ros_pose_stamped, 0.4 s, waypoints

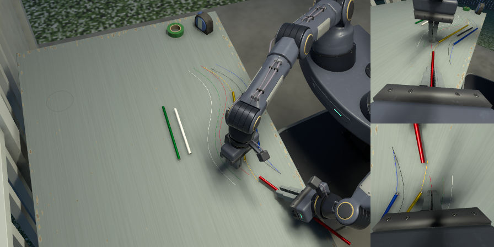R 610 118 12, 0 0 -100, 96 30 0, 1. L 549 262 24, 30 -78 -54, -94 -35 0, 8. Camera 1057 714 1196, -25 -54 -80, -90 44 -2
right_pose: {position: {x: 0.6102, y: 0.1181, z: 0.0120}, orientation: {x: 0.594, y: 0.805, z: 0.000, w: 0.001}}
right_gripper: {position: 0.0014}
left_pose: {position: {x: 0.5490, y: 0.2621, z: 0.0243}, orientation: {x: 0.723, y: -0.500, z: 0.393, w: 0.271}}
left_gripper: {position: 0.0079}

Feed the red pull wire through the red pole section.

right_pose: {position: {x: 0.6083, y: 0.1185, z: 0.0170}, orientation: {x: 0.585, y: 0.811, z: -0.001, w: 0.001}}
right_gripper: {position: 0.0050}
left_pose: {position: {x: 0.5503, y: 0.2563, z: 0.0240}, orientation: {x: 0.725, y: -0.496, z: 0.394, w: 0.270}}
left_gripper: {position: 0.0061}
